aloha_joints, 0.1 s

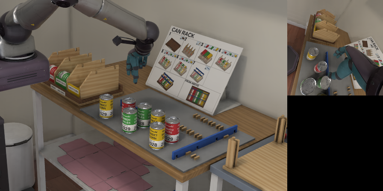R joints 85 59 61 97 -14 55 -92, 428 -202 1015, -1 4 -100, 43 90 3, 64, tips 15 7 125, 24 86 126, 7 86 125, -10 40 66, -22 39 59. Torso joints 795. Base. Camera -618 -1530 1662, 59 71 -39, 78 -63 4
[1.475, 1.038, 1.059, 1.701, -0.237, 0.968, -1.608, 0.66, 0.015, 0.007, 0.125, 0.024, 0.086, 0.126, 0.007, 0.086, 0.125, -0.010, 0.040, 0.066, -0.022, 0.039, 0.059, 0.795, 0.000, 0.000, 0.000]

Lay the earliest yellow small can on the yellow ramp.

[1.525, 1.043, 0.992, 1.643, -0.214, 0.848, -1.528, 0.67, 0.015, 0.007, 0.125, 0.024, 0.086, 0.126, 0.007, 0.087, 0.125, -0.010, 0.040, 0.065, -0.021, 0.039, 0.059, 0.795, 0.000, 0.000, 0.000]
